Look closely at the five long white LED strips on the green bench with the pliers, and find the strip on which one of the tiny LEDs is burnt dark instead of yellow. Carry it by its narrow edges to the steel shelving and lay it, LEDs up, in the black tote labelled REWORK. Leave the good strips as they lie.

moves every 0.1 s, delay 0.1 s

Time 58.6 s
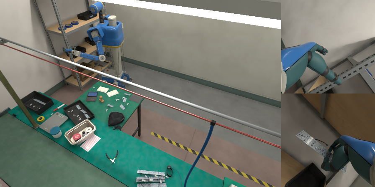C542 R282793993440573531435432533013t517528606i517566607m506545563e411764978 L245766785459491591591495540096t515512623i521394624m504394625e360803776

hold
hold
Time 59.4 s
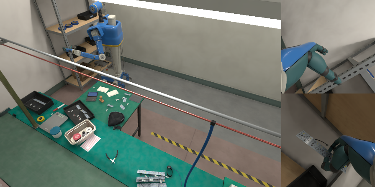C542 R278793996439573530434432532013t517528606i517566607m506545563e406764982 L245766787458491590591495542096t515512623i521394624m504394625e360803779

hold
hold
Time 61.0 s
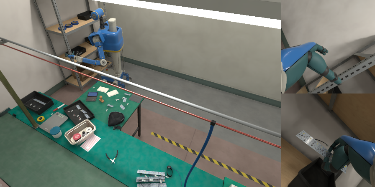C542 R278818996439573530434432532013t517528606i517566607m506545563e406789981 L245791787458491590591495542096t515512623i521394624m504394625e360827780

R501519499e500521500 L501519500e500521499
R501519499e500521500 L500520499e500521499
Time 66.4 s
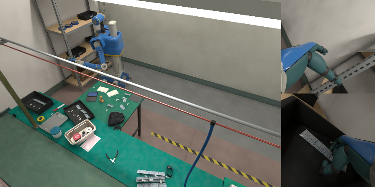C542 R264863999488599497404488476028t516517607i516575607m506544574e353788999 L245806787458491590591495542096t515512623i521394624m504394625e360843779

R501491500t502500499
R501481500t502501499
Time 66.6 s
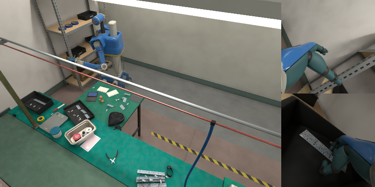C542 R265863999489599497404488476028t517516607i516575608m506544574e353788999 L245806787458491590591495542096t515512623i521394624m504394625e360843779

R501471499t500502500i500499500
R501462499t499502500
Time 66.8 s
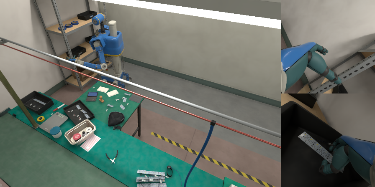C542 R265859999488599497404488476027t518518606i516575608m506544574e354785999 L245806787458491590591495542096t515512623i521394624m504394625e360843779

R501456498
R502452496500501501500t499501500
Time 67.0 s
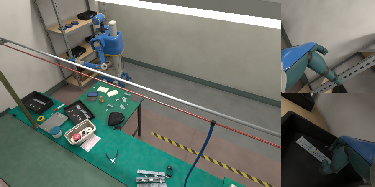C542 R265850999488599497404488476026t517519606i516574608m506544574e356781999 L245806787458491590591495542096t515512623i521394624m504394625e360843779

R505454490500503503500
R511462478499507506500
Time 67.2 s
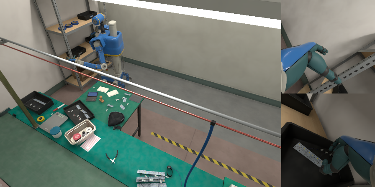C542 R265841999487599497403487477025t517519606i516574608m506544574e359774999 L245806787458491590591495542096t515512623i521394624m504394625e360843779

R516474468499510507500
R515484470499509506500
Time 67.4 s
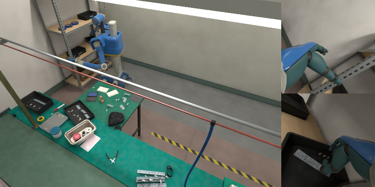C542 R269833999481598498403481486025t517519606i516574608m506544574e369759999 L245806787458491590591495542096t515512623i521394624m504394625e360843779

R511491476499506505500
R508494480499505504500
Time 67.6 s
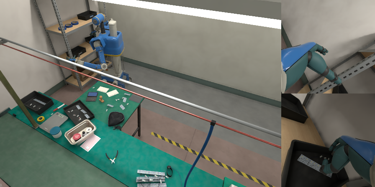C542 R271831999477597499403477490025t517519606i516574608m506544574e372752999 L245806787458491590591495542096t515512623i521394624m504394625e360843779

R507493482499505504500
R508493482499505504500
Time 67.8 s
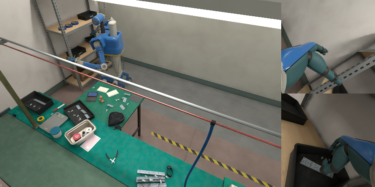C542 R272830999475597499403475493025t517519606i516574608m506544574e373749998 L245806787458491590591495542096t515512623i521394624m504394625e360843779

R509493482499505504500
R508494486499505503500
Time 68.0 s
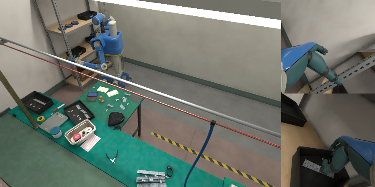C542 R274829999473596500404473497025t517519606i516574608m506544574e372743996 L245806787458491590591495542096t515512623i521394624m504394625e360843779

R505496494
hold
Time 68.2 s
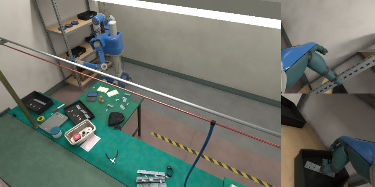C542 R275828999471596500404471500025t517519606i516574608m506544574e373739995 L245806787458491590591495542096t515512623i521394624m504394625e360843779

hold
R500498499
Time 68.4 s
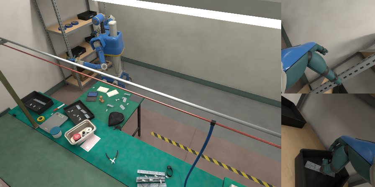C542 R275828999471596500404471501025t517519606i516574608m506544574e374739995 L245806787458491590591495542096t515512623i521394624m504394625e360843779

hold
hold
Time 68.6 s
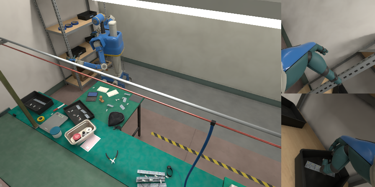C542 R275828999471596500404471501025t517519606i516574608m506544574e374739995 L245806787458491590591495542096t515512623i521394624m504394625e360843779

hold
hold
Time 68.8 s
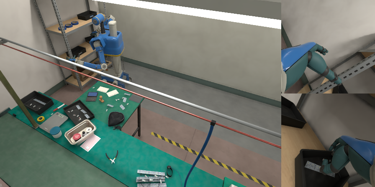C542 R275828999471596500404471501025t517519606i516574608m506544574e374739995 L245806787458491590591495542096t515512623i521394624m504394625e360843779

hold
hold
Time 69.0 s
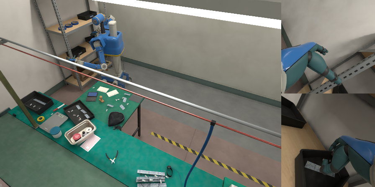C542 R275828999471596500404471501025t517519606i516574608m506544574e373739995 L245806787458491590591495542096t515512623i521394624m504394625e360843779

done
